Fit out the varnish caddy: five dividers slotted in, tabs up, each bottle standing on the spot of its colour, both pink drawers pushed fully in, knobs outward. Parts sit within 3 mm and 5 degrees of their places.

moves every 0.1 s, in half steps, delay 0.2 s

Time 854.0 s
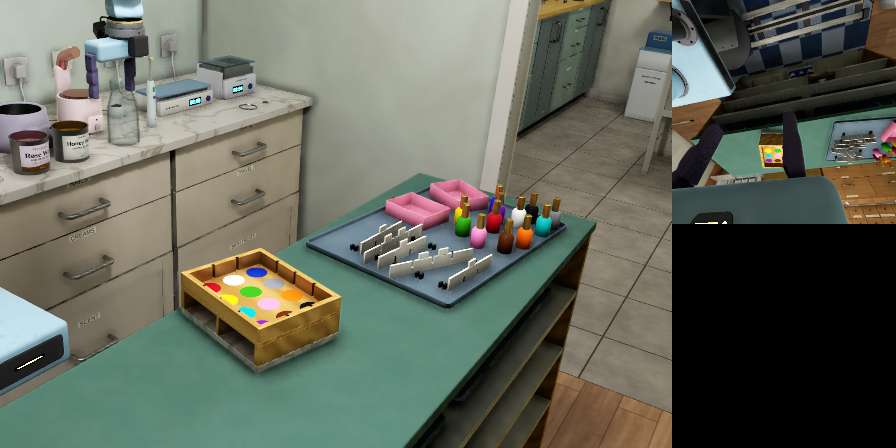C524 R409591587500600500555500584072e369535516

hold
R500496500
R500482500e500482500
R500466500e500464500
R500452500e500454500
R500446500e500456500
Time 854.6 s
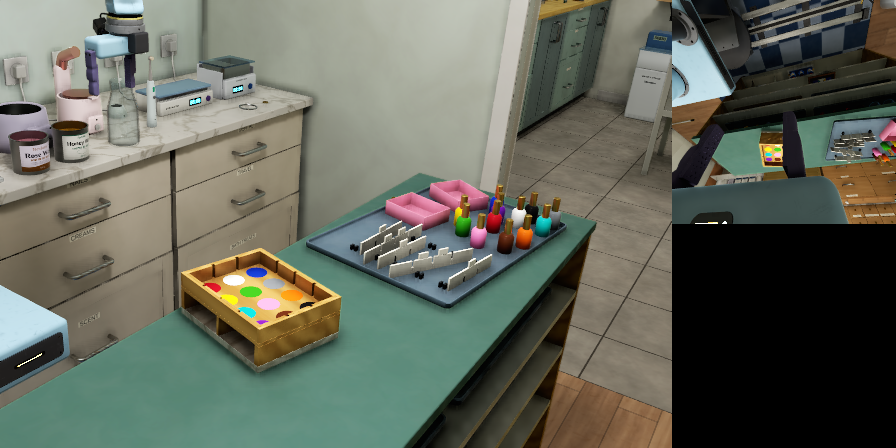C524 R409588587500600500555500584072e369534516

R500448500e500458500
R500458500e500460500
R500462500e500460500
R500462500e500460500
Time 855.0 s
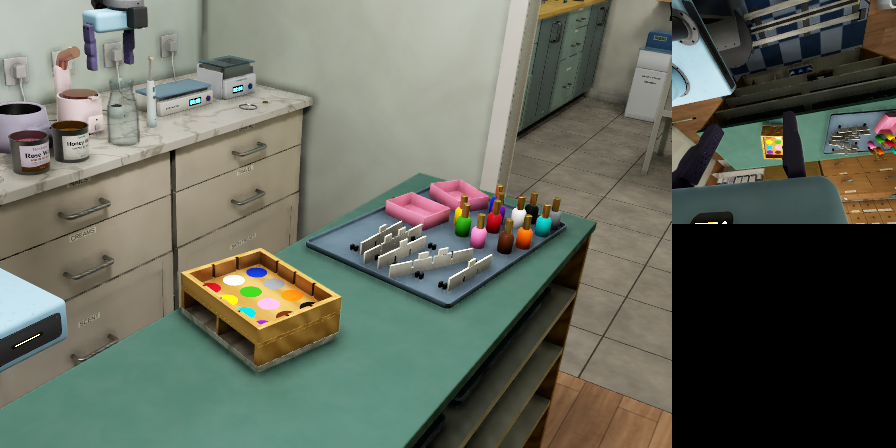C524 R409576587500600500555500584072e369522516

R500464500e500460500
R500472500e500460500
Re500474500
hold
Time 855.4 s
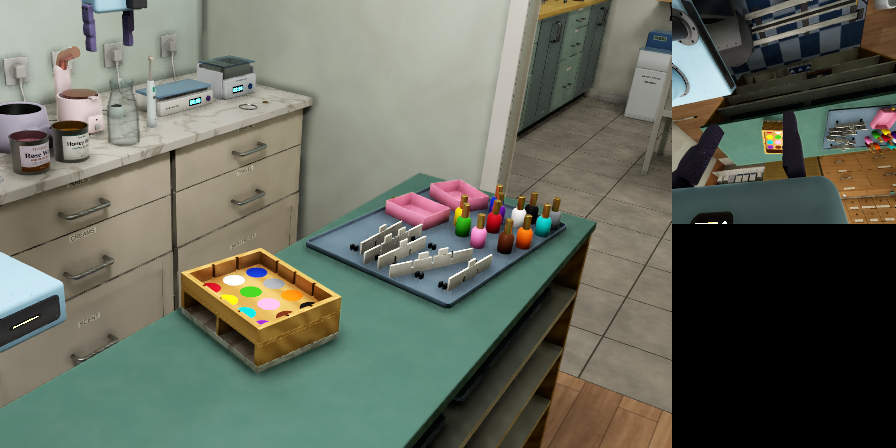C524 R409569587500600500555500584072e369516516

hold
hold
R500498500
hold
B500503500
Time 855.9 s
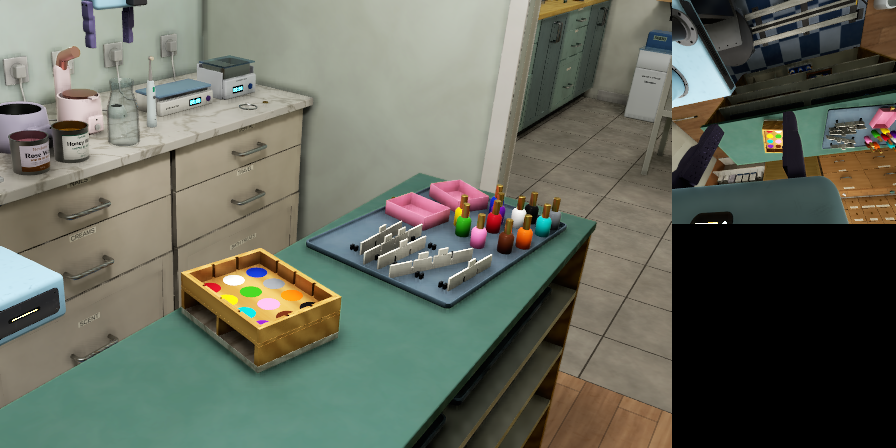C524 R408568587500600500555500584072e369513516

B500508500
B500514500
B500520500
B500525500
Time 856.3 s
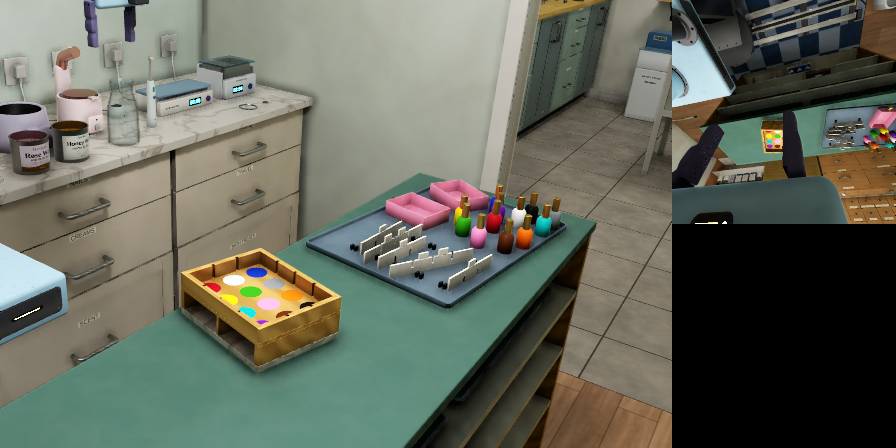C524 R410568589500600500555500584072e370513518

B500531500
B499536500
B499541501
B500545501
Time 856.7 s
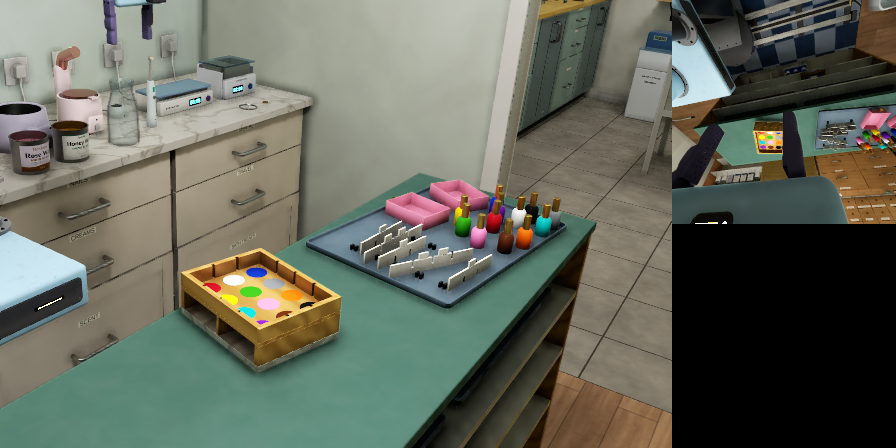C524 R417568601500600500555500584072e377513530

B500549500
B500554500
B500558500
B499562501
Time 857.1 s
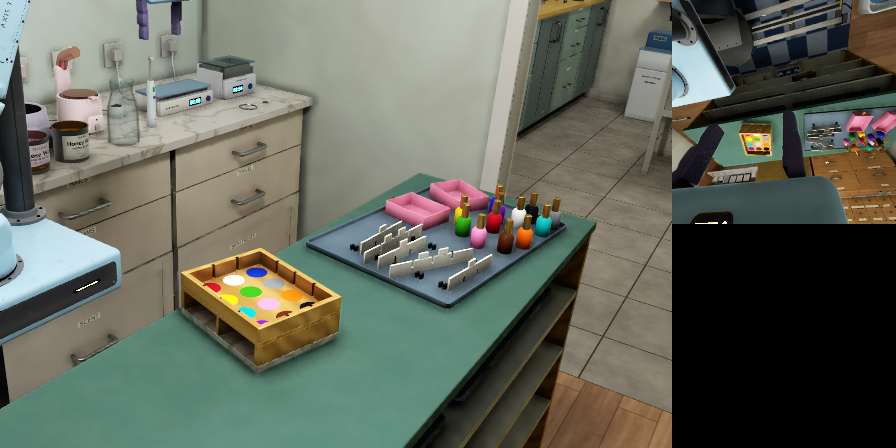C524 R427568616500600500555500584072e385513542

B499564501
B500567500
B500567500
B499569500
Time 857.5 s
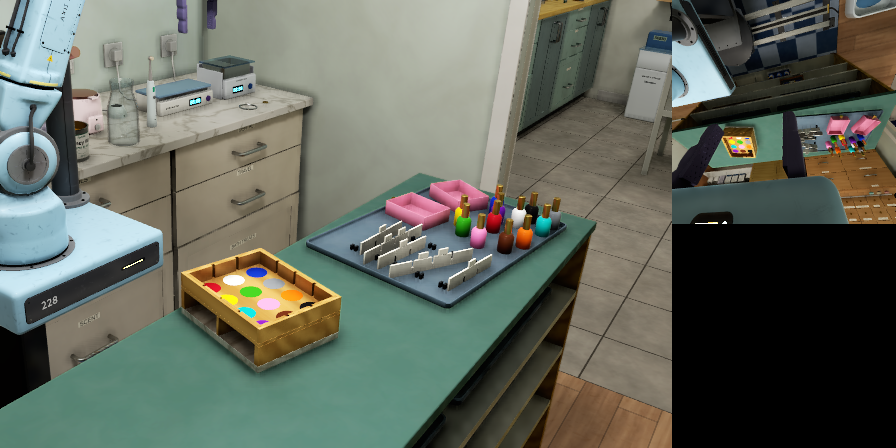C524 R441568639500600500554500584072e400513565

B499572501
B500574501
B500572501
B500573500
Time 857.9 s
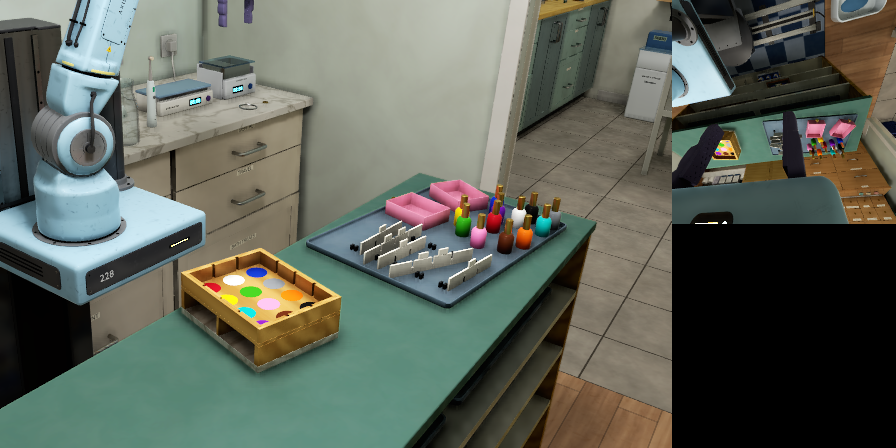C524 R457568665500600500554500584072e416513590

B500570500
B500570500
B500570501
B499567501
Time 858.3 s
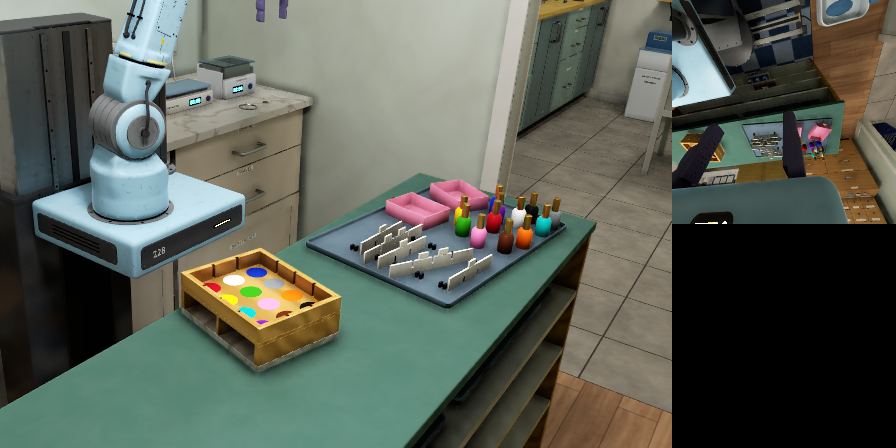C524 R474568690500600500554500584072e433513616

B500564500
B501562500
B500558500
B499555501
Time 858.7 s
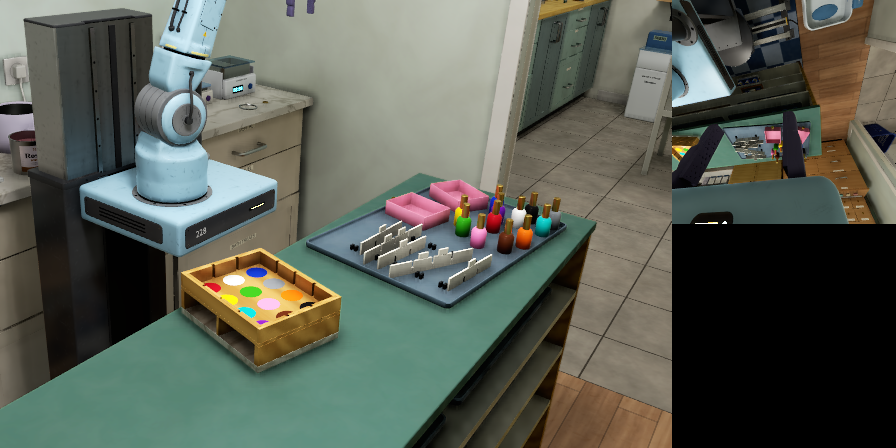C524 R490568715500600500554500584072e449513641

B500550501
B500546500
B500542500
B500538500
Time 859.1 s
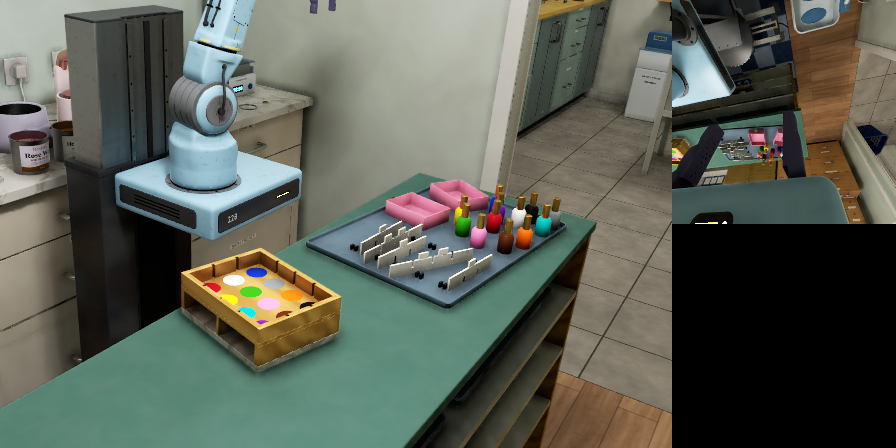C524 R502568734500600500554500584072e462513661

B500532500
B500526500
B500521500
B500515500
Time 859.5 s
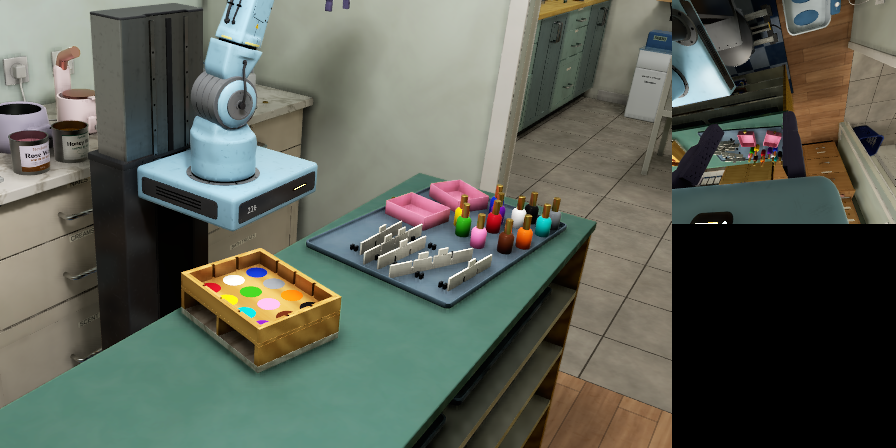C524 R511568747500600500554500584072e471513675

B500510500
hold
hold
hold
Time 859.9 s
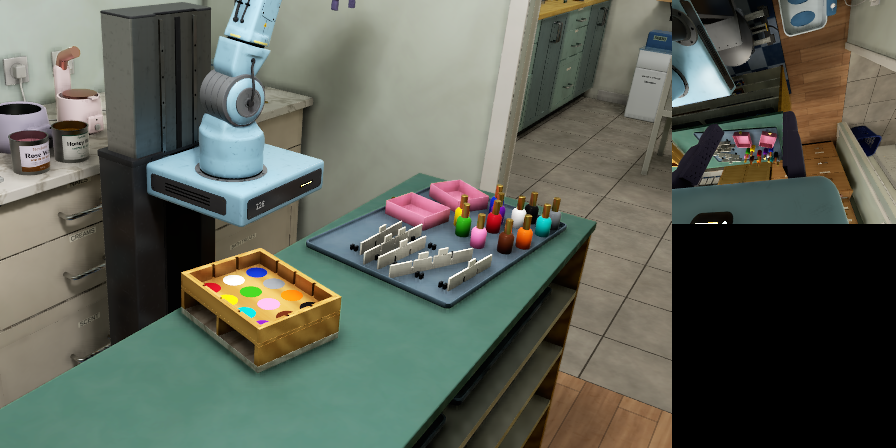C524 R514568753500600500554500584072e475513681

hold
hold
R503506486500500500460
R508512467500500500460
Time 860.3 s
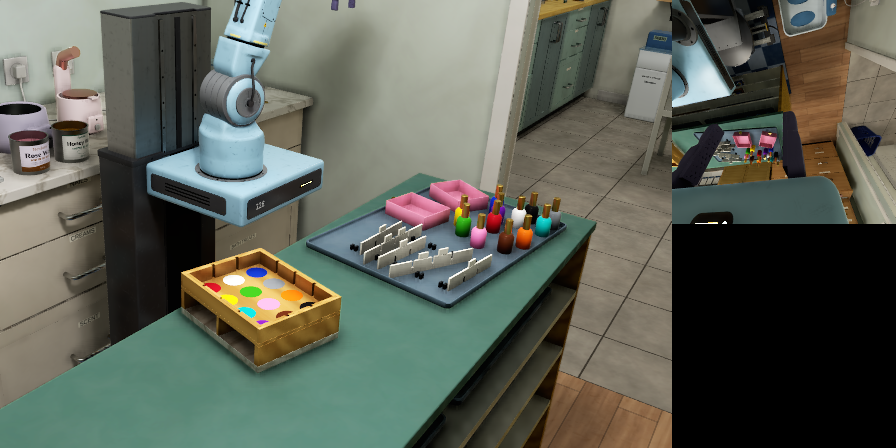C524 R514568752500600500554500584072e475513681

R513520436500498500460
R517528415500494500460
R521532403500492500468
R522534400500488500500
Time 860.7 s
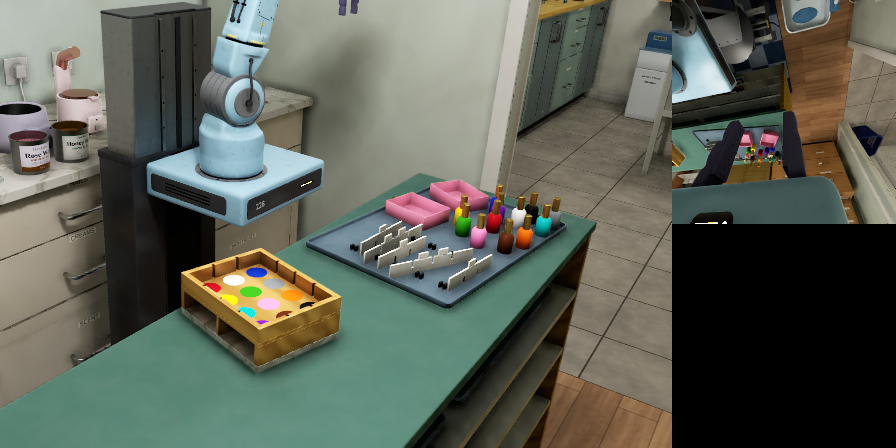C524 R516573740500600500552500585032e471510674

R521534399500484500500
R521534399498484501500
R520534401498482501500
R520534401500482500500
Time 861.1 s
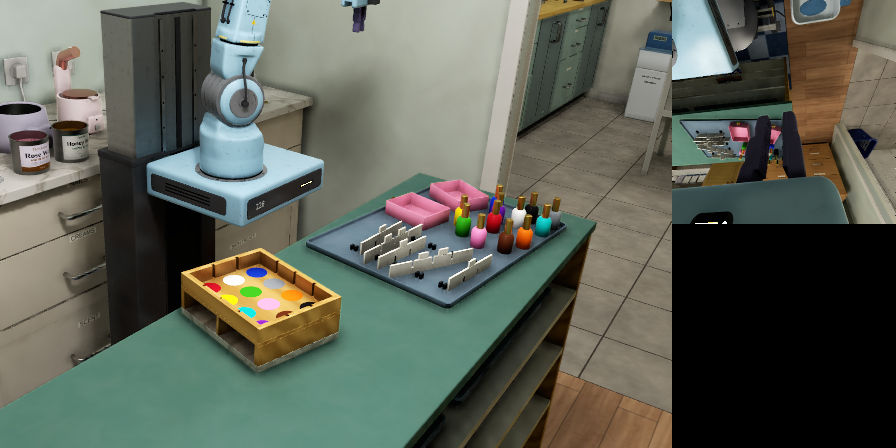C524 R520579721500600501544500590014e465508666

R521534397499480498500
R521534399497480499500
R521534403498482501500
R522536400500482500500
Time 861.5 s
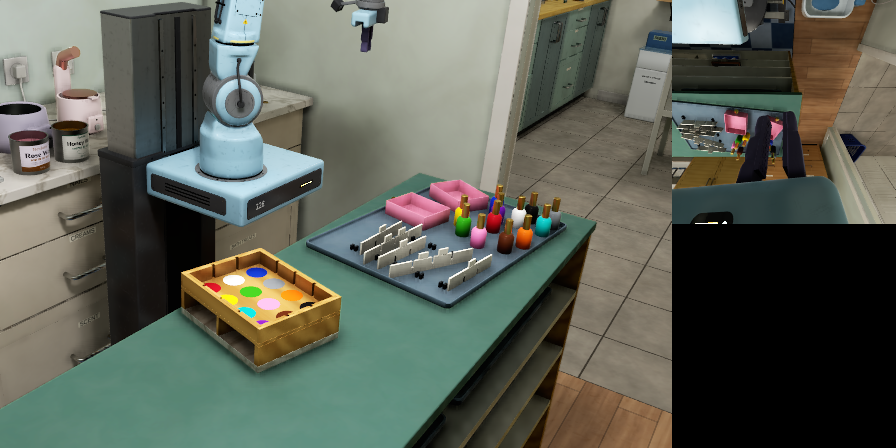C524 R525587699500600500531500595014e460506660

R521534399500482500500
R521534399497480499500
R521534403497480499500
R522536400500482500500
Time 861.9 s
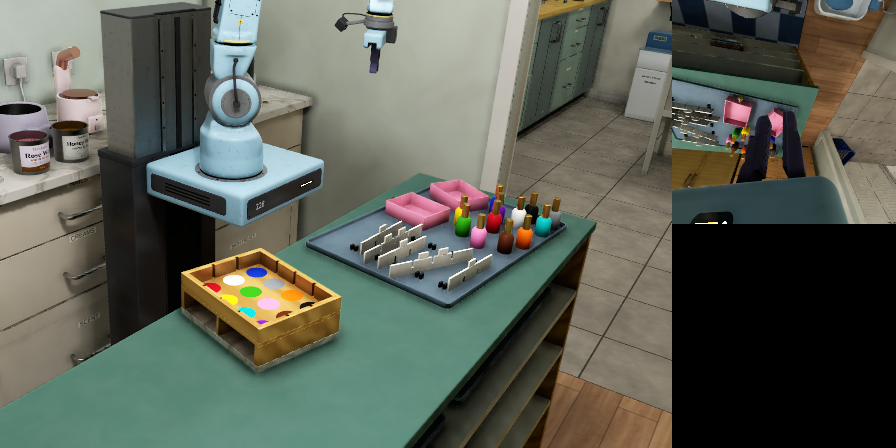C524 R530594678500600500518500598014e460506657

R522534400500482500500
R522534400499482498500
R520534401499482498500
R521534399498480501500
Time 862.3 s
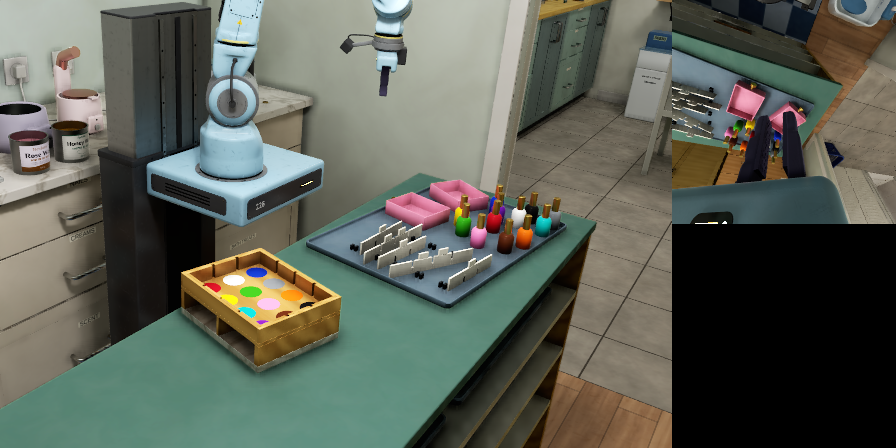C524 R534602656500600500503500600014e465507655

R521534403498480501500
R521534403500482500500
R520534401500482500500
R521534399499482498500
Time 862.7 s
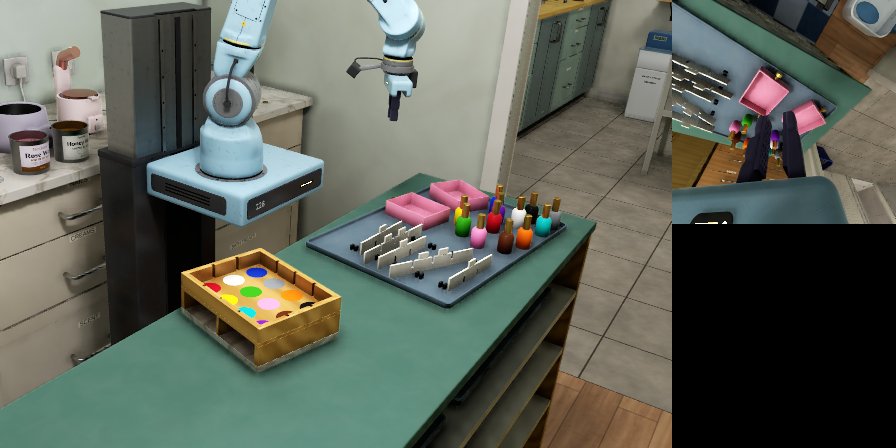C524 R539610635500600500489500599014e474509651

R521534403499482498500
R521534403498480501500
R522536400498480501500e555530454
R522534400499482498500e551534449
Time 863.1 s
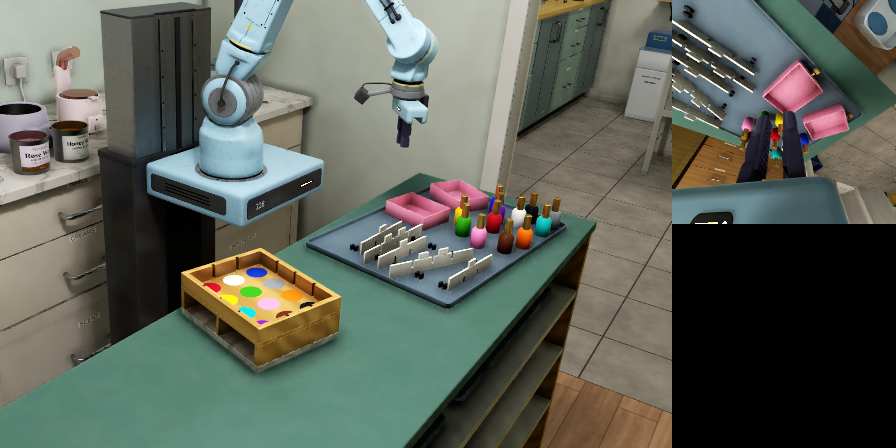C524 R543617613500600500475500597014e486513643

R520534401499482498500
R521534397500480500500
R522534400500482500500
R521534403499484498500
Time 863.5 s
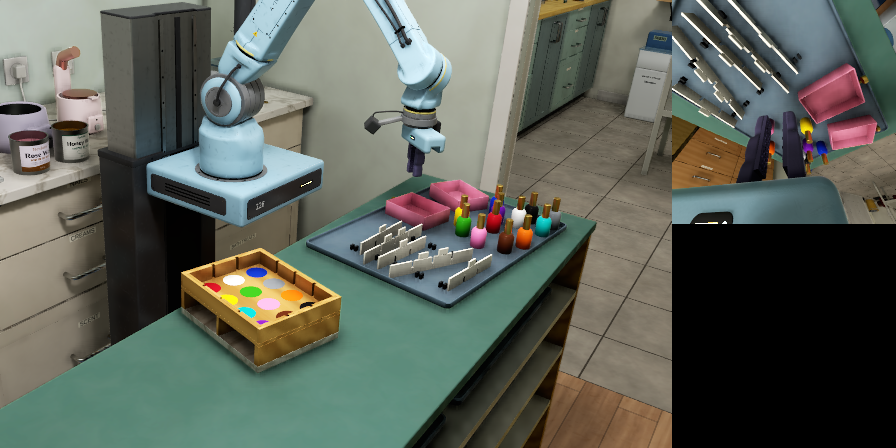C524 R548625591500600500462500592014e497520631

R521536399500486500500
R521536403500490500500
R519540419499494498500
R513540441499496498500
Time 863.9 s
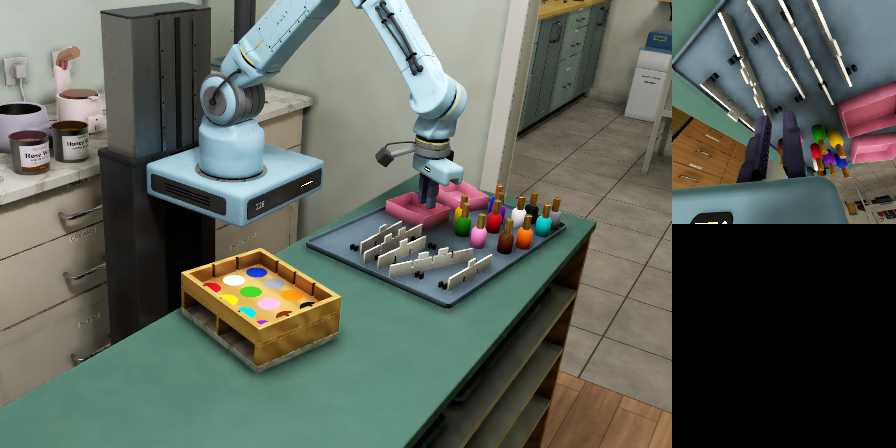C524 R553632570500600501451499587014e504530616

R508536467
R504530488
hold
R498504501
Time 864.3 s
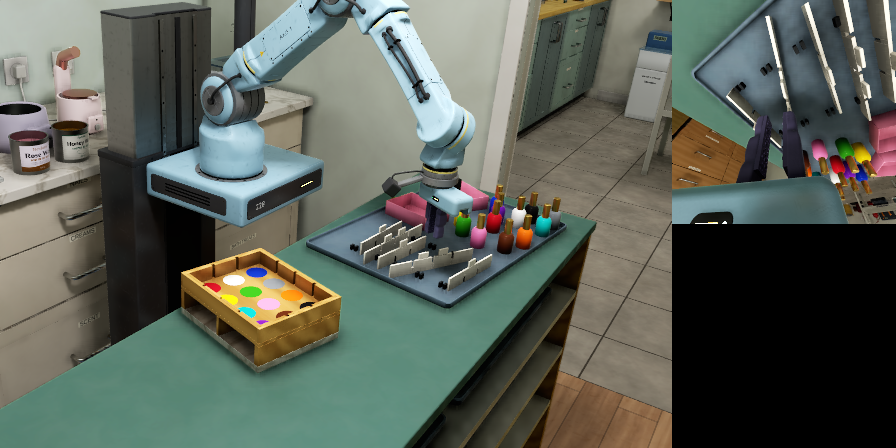C524 R555641558500600501449499586014e509540605

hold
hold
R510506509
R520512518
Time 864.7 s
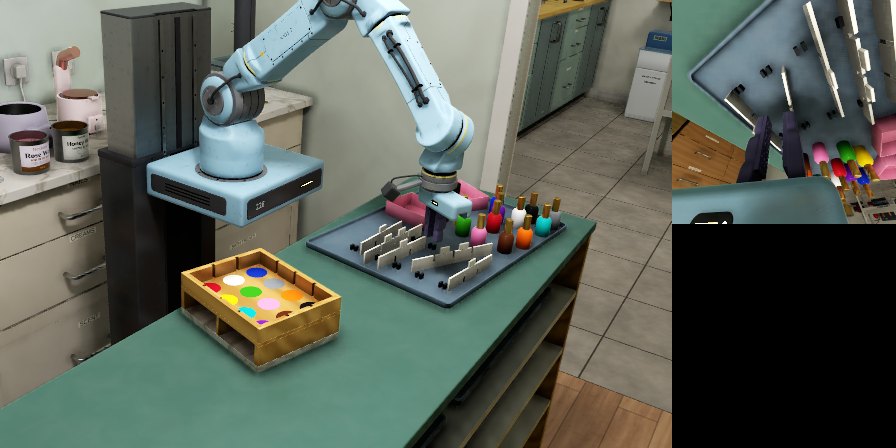C524 R555642558501600501449500586014e509541605

R532520530501500502500
R536524535
R528524527
R517524515500502500500
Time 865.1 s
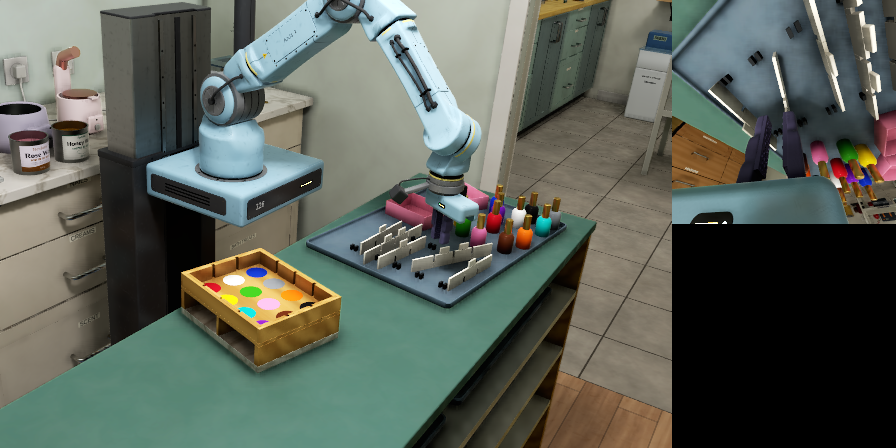C524 R560645563500600501449499586014e512543606

R509530505
R504536500
R499532498
R499522498
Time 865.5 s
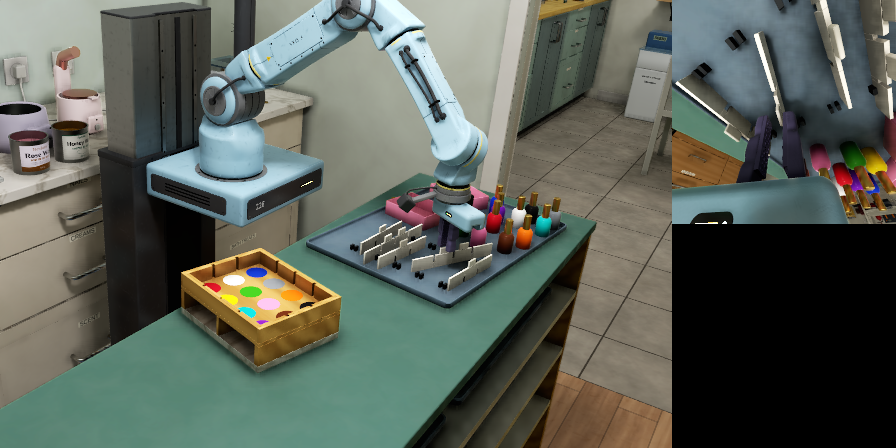C524 R563651566500600501450499586014e516546607

R500510500
R500504500
hold
hold
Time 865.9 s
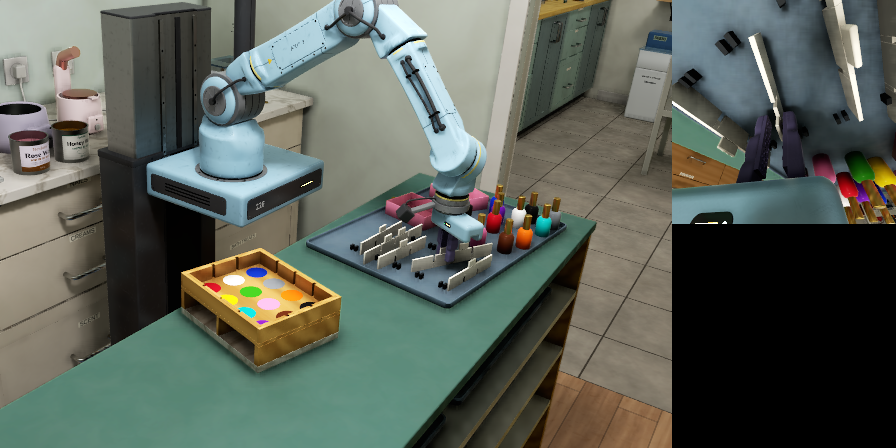C524 R563655566500600501450499586014e518549605

R500500500500500500486
hold
hold
hold
hold
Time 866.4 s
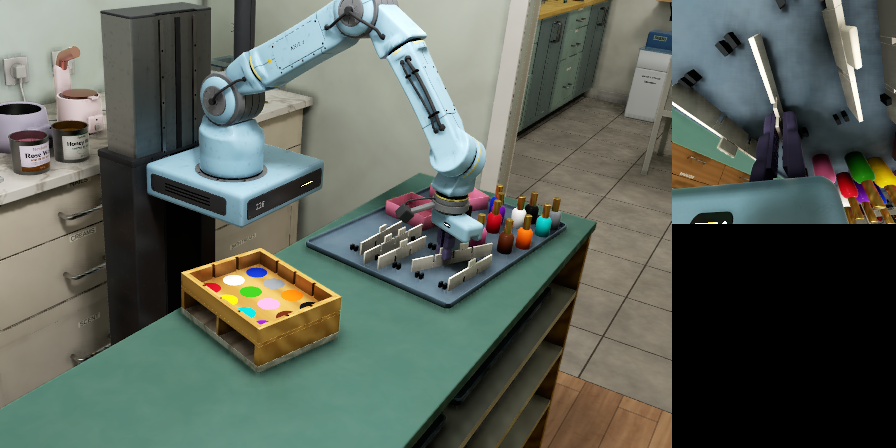C524 R563655566500600501450499586003e518549605

hold
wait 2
R500492500
R500478500
R491456493
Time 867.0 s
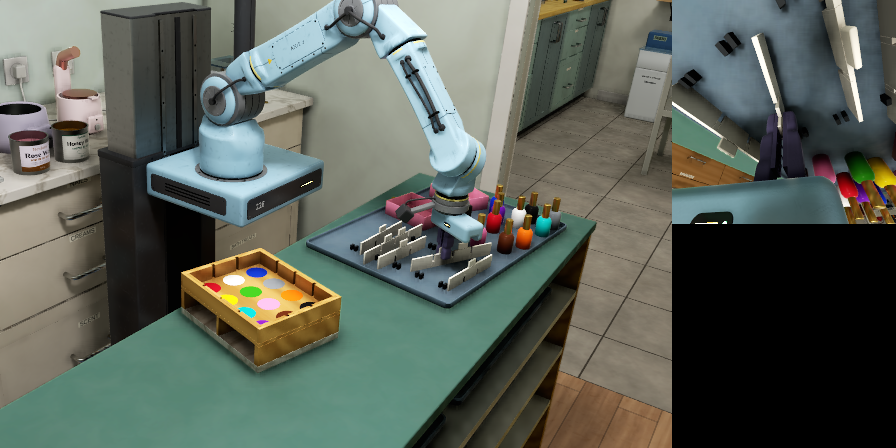C524 R563655566500600501450499586003e518549605

R477436481500504500500e475462512
R457434468500514500500
R437450456500524500500
R423470449500530500500
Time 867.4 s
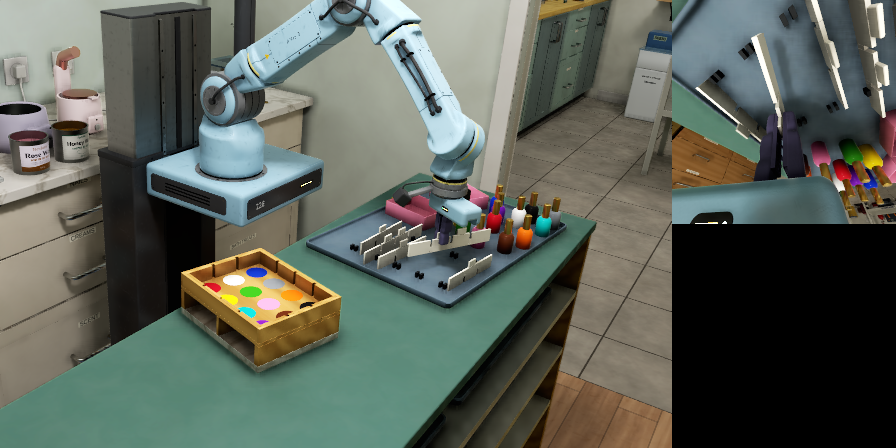C524 R560644563500600501452499588003e514544607

R422480445500534500500
R424484446501536502500
R425486448501536502500
R424486446500534500500
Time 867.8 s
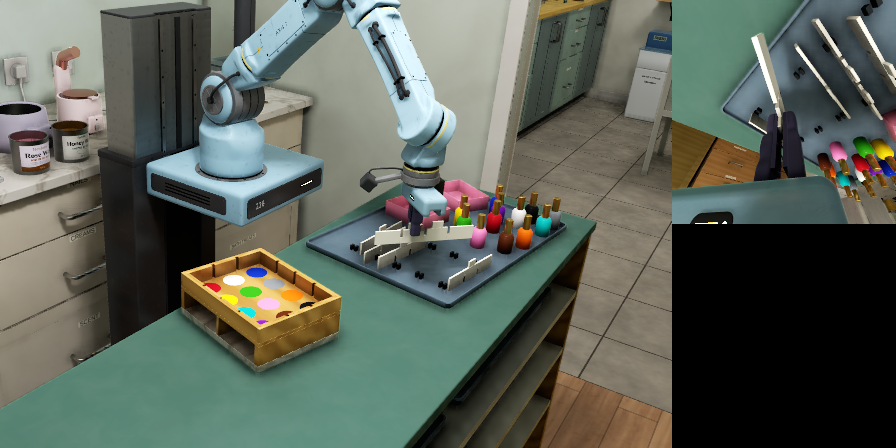C524 R544638552500600501474499596003e506538605

R424484446500534500500
R424486446500536500500
R425486448500536500500
R423484447500536500500
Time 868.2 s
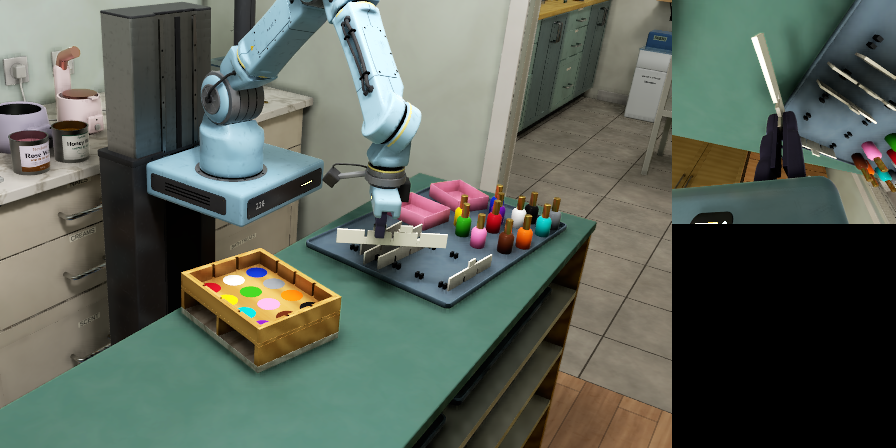C524 R527635541500600501500499600003e499536600

R425484448500534500500
R424486446498534501500e480506478
R425486448500536500500
R424486446500536500500
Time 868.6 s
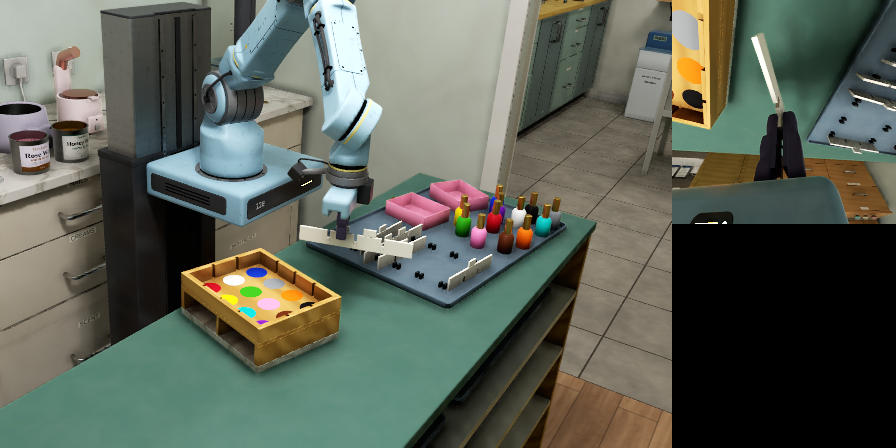C524 R511631530501600501526499597003e492536595

R425486448501534502500
R427484448500534500500
R427486448500534500500
R424490446500534500500
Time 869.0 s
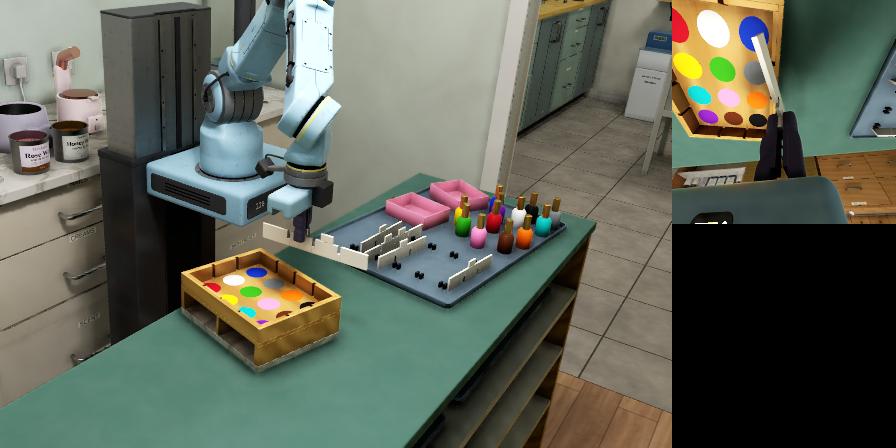C524 R495628518500600501551499586003e487538589

R425496448500532500500
R436512455498524501500
R457536468498514501500
R478546483500508500500
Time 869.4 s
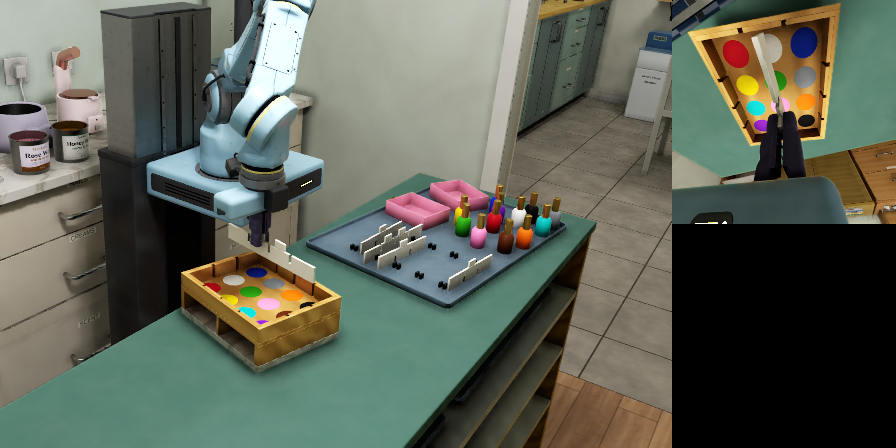C524 R479627507501600501570499571003e481542582

R491538495
R497520499
R500510500
hold
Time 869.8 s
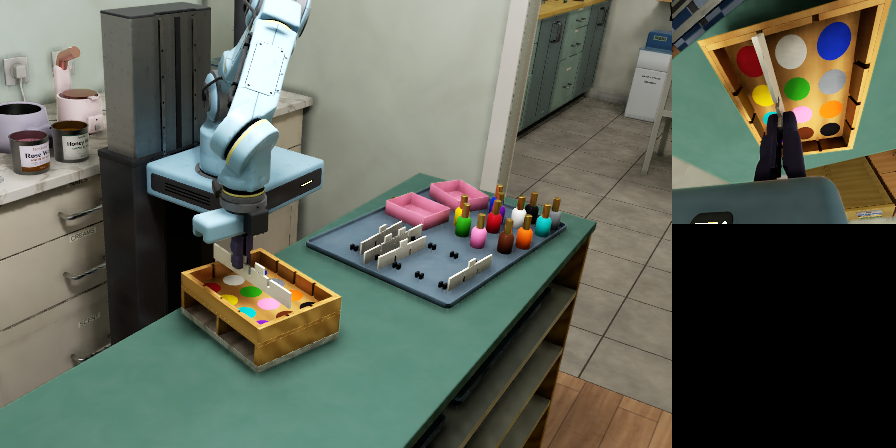C524 R474635504501600501574499568003e478548576

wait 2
R499502498
R497506497
R497510499
R500508500
